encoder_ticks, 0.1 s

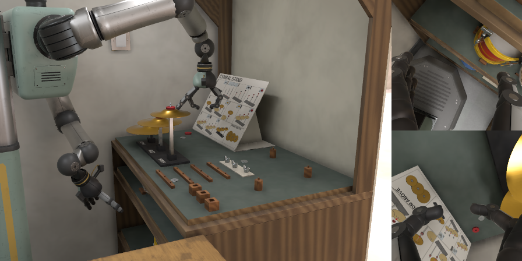R joints 111 20 -121 80 -71 23 2, 608 -151 980, -1 -1 -100, -85 53 0, 38, tips 0 -29 129, 23 103 129, 0 27 131, -23 103 129. L joints 16 -4 -95 82 -69 -107 -84, 207 -81 650, 53 15 -83, 37 -93 6, 126, tips 0 76 145, 23 -74 147, 0 -74 147, -23 -74 147. Torso joints 741. Base. Camera -213 -1358 1254, 53 82 -24, 84 -54 -1
3311,2270,676,2963,1243,2313,2066,38,0,-29,129,23,103,129,0,27,131,-23,103,129,2227,2006,967,2982,1266,831,1089,126,0,76,145,23,-74,147,0,-74,147,-23,-74,147,741,0,0,2048

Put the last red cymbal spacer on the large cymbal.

3310,2269,676,2963,1243,2313,2067,38,0,-29,129,23,102,129,0,27,131,-23,103,129,2227,2007,968,2983,1265,831,1089,126,0,76,145,23,-74,147,0,-74,147,-23,-74,147,741,0,0,2061
